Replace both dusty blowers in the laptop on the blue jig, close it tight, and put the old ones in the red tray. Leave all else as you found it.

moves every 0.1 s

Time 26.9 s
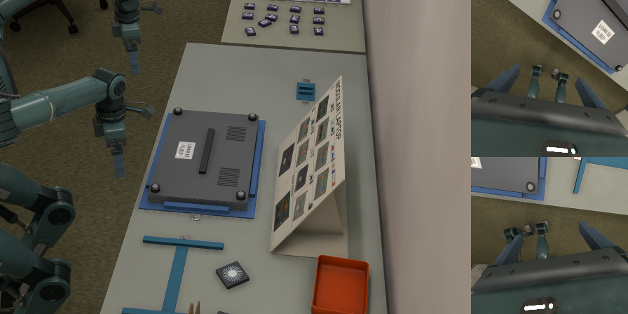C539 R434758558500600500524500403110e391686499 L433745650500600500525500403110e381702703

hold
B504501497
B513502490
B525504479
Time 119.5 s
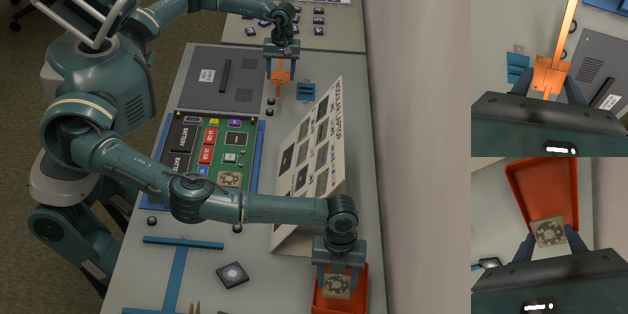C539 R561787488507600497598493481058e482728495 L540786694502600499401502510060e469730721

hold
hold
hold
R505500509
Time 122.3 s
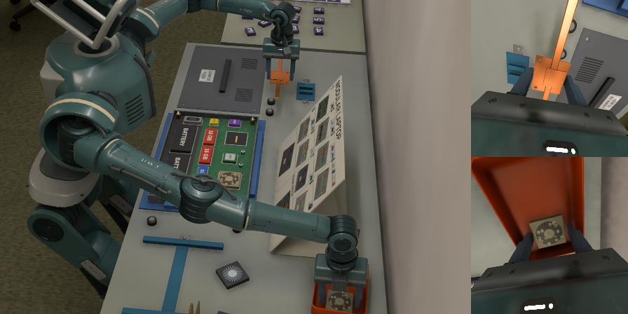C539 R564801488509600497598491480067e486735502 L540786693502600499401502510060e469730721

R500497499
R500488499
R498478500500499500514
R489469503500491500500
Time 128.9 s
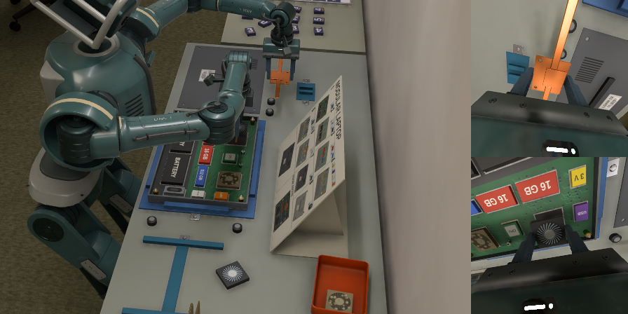C539 R506791633500600498512502599058e493730561 L540786694502600499401502510060e469730721

R502516502
R501505500500499500500
hold
hold
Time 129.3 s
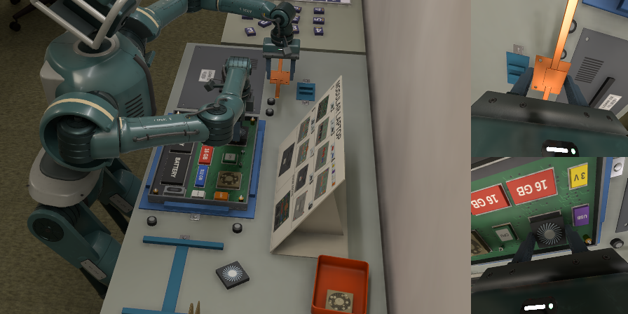C539 R507795634500600498511502599058e492732562 L540786694502600499401502510060e469730721

R498503497501500500500
R497506496
R498507497
R499506499
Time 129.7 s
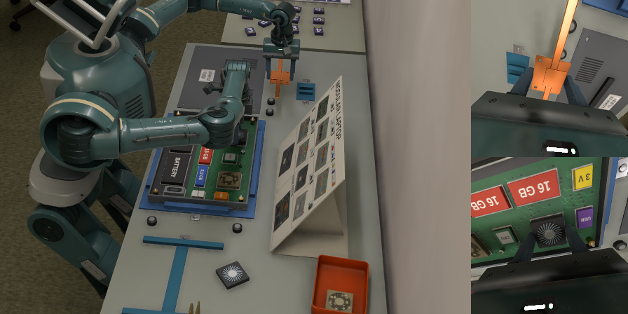C539 R506797633500600499511501599058e493733560 L540786693502600499401502510060e469730721

R500505500
R500505500
hold
hold
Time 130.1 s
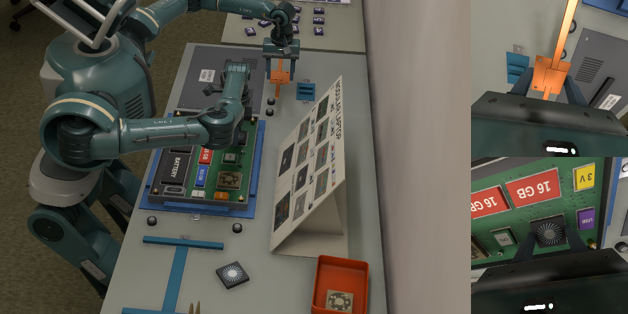C539 R506798633500600499511501599058e493734560 L540786693502600499401502510060e469730721

R500502499500500500514
R500500499
hold
R500497500
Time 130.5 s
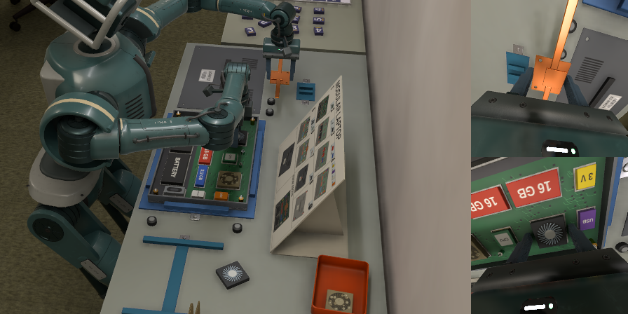C539 R506798633500600499511501599072e493734560 L540786694502600499401502510060e469730721

R500491500
R500482498
R499473489
R497470479
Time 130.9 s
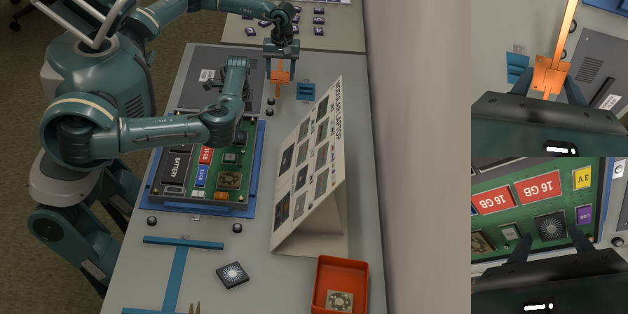C539 R505791631500600499511501599072e494730558 L540786694502600499401502510060e469730721

R496478466
R495491457
R494499453
R494500451
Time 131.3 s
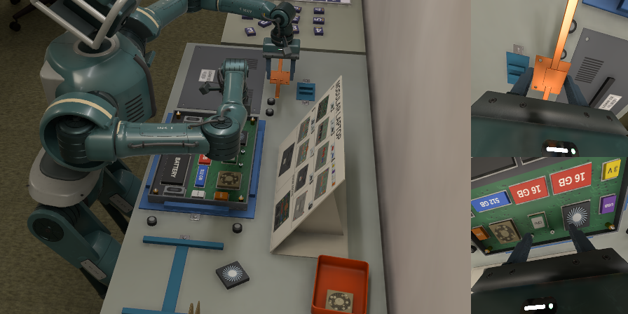C539 R504785614500600500511500599072e496727540 L540786693502600499401502510060e469730721

R494501451500500500500
R495502453
R495506455500500501500
R495512460
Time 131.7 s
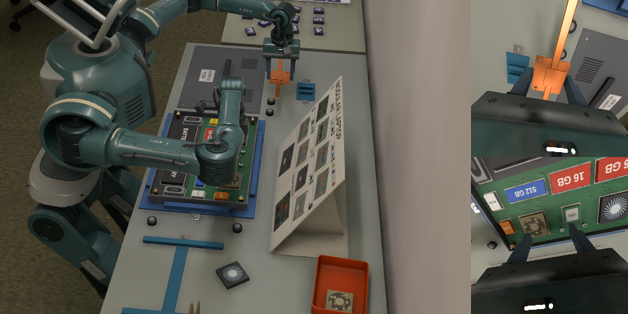C539 R502786594500600500511500599072e494727519 L540786693502600499401502510060e469730721

R496518474
R498519490
R500512498
hold
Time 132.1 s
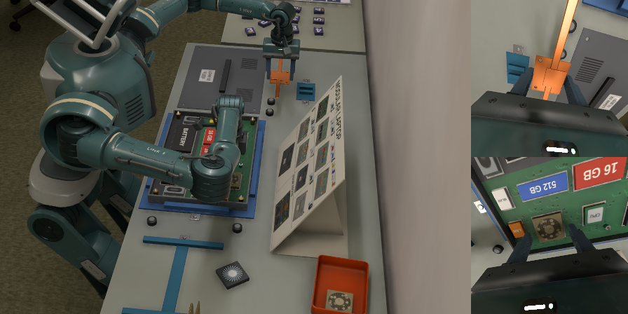C539 R501793587500600500511500599072e491730513 L540786694502600499401502510060e469730721

hold
hold
R500505500
R500510500
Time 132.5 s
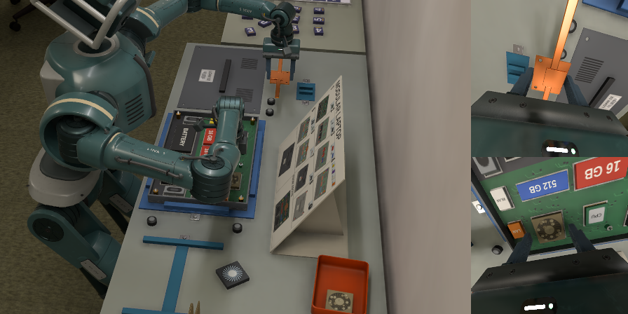C539 R501795587500600500511500599072e491731513 L540786694502600499401502510060e469730721

R499512501
R500510501
R500506500
hold
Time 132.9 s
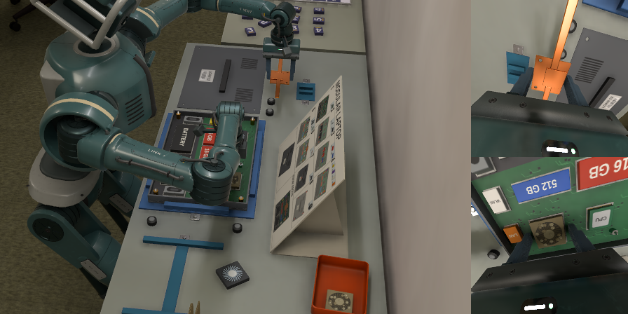C539 R501798587500600500511500599072e491733513 L540786693502600499401502510060e469730721

R500501500
R500501500500500500483
hold
hold
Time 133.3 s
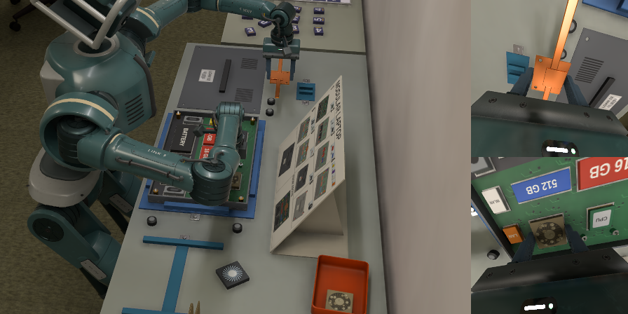C539 R501798587500600500511500599059e491733513 L540786693502600499401502510060e469730721

hold
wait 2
R500488500
R500477497500501500500
R502470485501508499500
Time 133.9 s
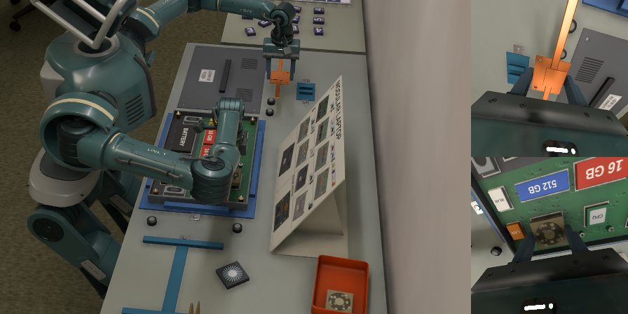C539 R501794587500600500511500599058e491731513 L540786694502600499401502510060e469730721

R506470470501515499500
R508481457501518500500
R509494450501518500500
R510500446501518500500
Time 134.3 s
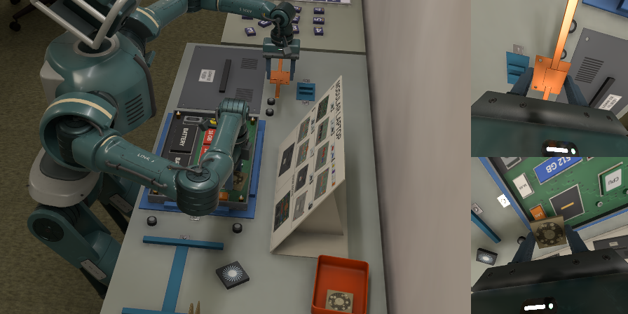C539 R504785570501600502535498594058e484727497 L540786694502600499401502510060e469730721

R510501446501518500500
R509500446501518499500
R510500447501518499500
R510500446500519500500e467498472
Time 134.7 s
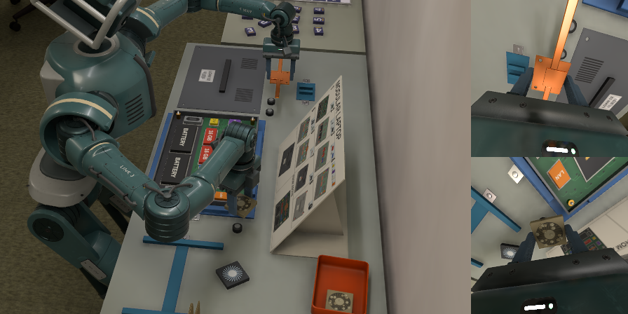C539 R509785547503600503559496581058e469727480 L540786694502600499401502510060e469730721

R510500446500519500500e468496476
R510500447500518499500e470496480
R511500447500518499500
R514500447501518499500
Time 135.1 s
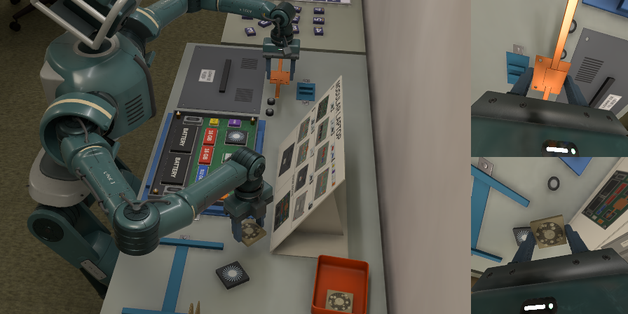C539 R514786524504600503579495561058e456726471 L540786693502600499401502510060e469731721

R518500449501518498500
R526500454500518498500
R535500460500518499500
R543500470500518500500
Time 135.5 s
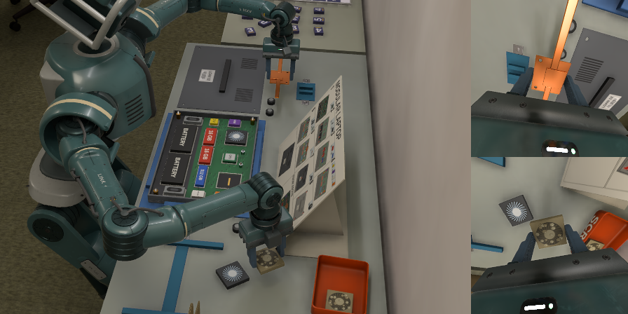C539 R525786504507600503592493537058e454727470 L540786693502600499401502510060e469731721

R548500479499518500500
R553500488499518500500
R554500494499518500500
R552500497500518499500
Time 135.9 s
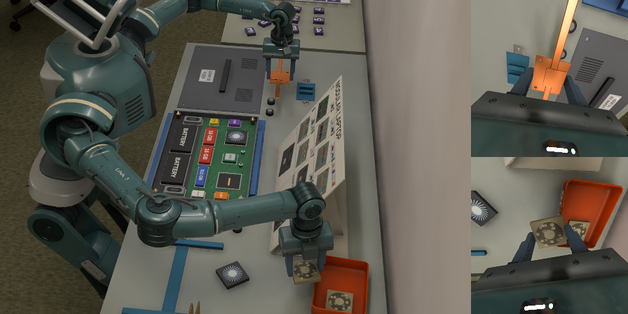C539 R547786497506600501599494511058e470728481 L540786693502600499401502510060e469731721

R548500499500516499500
R540502500499516499500
R530504500499517500500
R518504500499513500500
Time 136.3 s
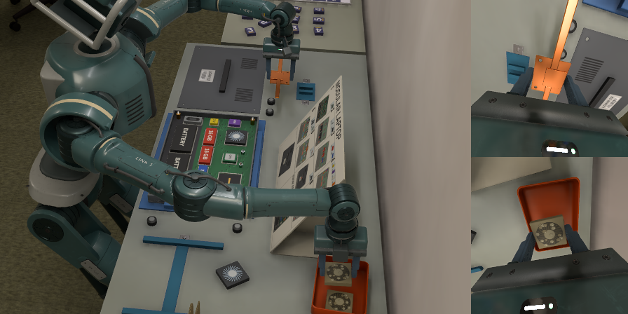C539 R564786496506600499599493486058e485729499 L540786694502600499401502510060e469731721

R508502502
hold
R501499501500500499500
hold
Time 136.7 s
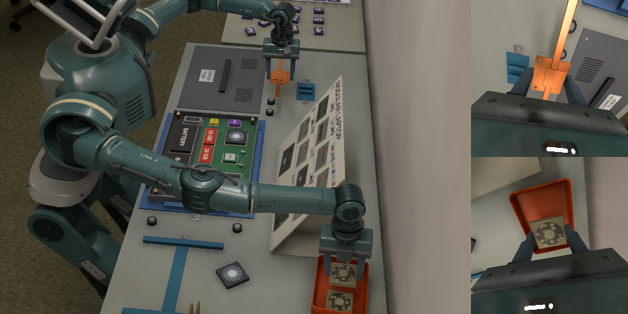C539 R566787496507600498598493481058e487729503 L540786693502600499401502510060e469731721

hold
R501501505
R503503512
R504508519500500501500
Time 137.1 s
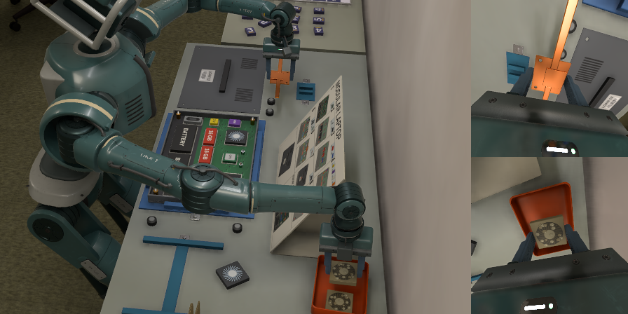C539 R566787498507600498598493481058e487729503 L540786693502600499401502510060e469731721

R505512522
R504517518
R502520508
R500521501
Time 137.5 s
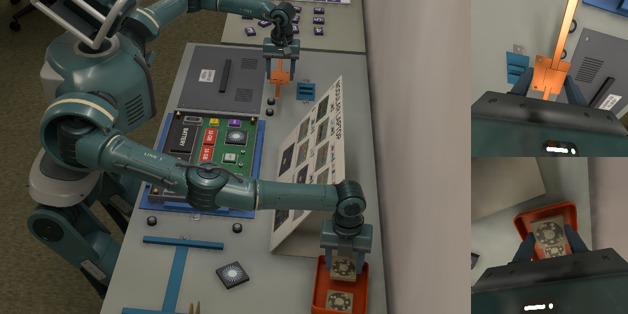C539 R568794505506600498598493481058e490732508 L540786694502600499401502510060e469731721

R500519500
R500515500
R500511500
R500507500
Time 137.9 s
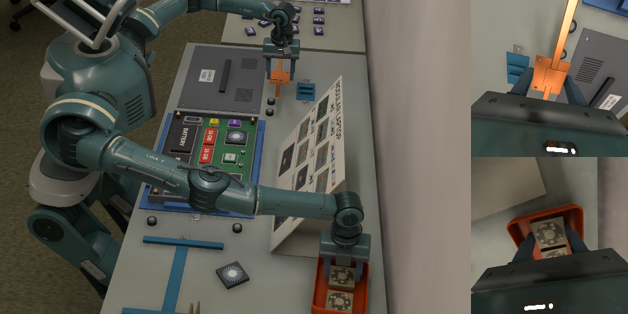C539 R568801505506600498598493481058e490736510 L540786694502600499401502510060e469731721

hold
hold
R500500500500500500510
R501499500500500500509
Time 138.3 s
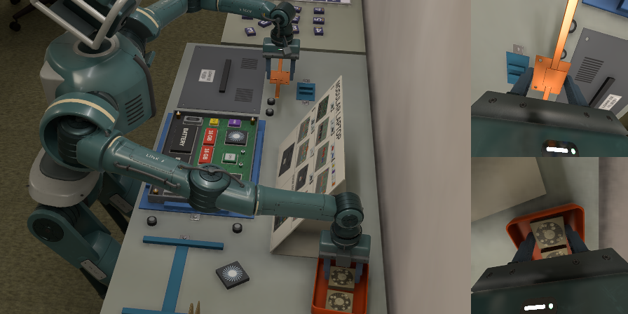C539 R568801505506600498598494481061e490736511 L540786694502600499401502510060e469731721

hold
R500497500
R500490500
R499480499500500500514
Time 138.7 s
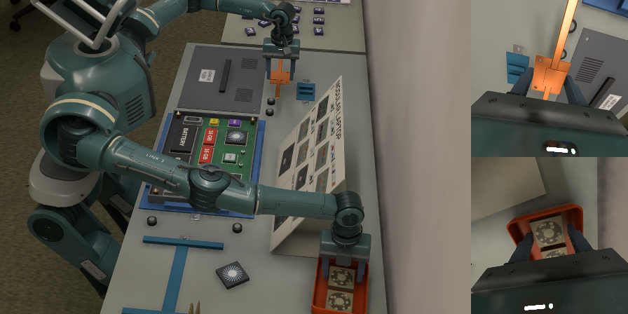C539 R568799505506600498598494481067e490735511 L540786693502600499401502510060e469731721

R491469499500495500500
R481464497500491500500
R467473496500489501500
R456485495501488502500e465488451
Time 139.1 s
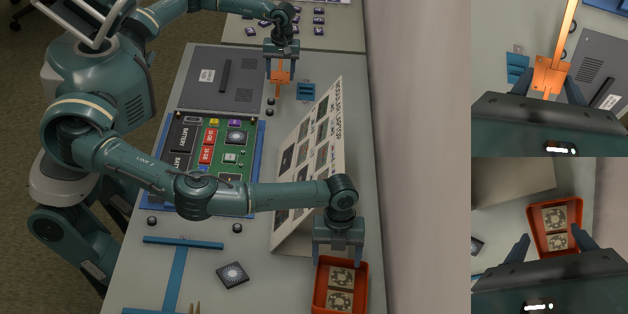C539 R560787504506600499599494491081e482728495 L540786693502600499401502510060e469731721

R450495494501488503500
R448499494500488503500
R449501494500488502500
R449501494500488502500
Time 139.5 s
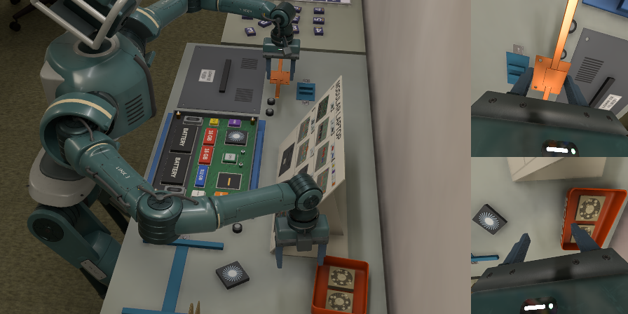C539 R539785502504600499599497509081e466726477 L540786694502600499401502510060e469730721

R449501496500488503500
R448501499500488503500
R451500508500488502500
R455503516501488502500
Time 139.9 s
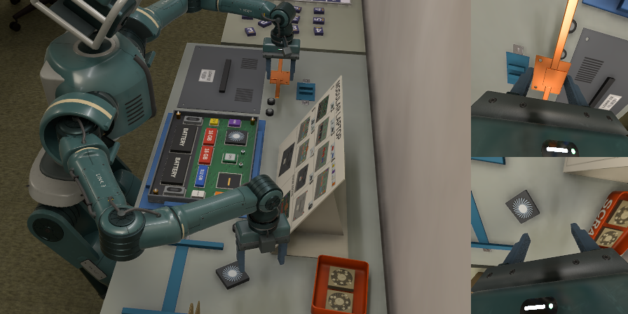C539 R517785502501600499596499527081e450726468 L540786693502600499401502510060e469730721

R462513520501489501500
R471524519500489501500
R483527512500488501500
R494524504500489500500
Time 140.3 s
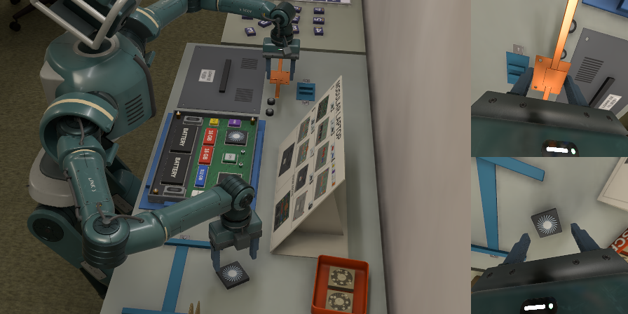C539 R504793509500600500590500543081e444729466 L540786694502600499401502510060e469730721

R499514500500493500500
R500505500
hold
hold
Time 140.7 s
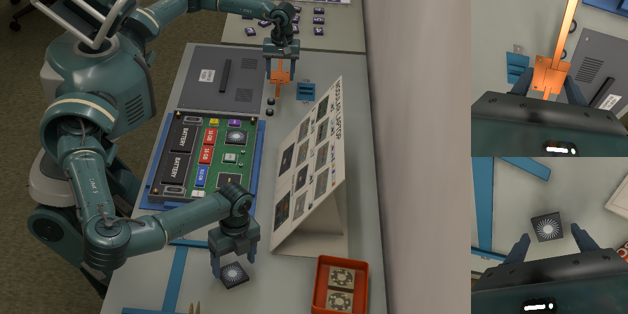C539 R504797509500600500587500549081e444730466 L540786694502600499401502510060e469730721

R499505500
R499510499e500500500
R498513499501500500500
R498512499501500500474
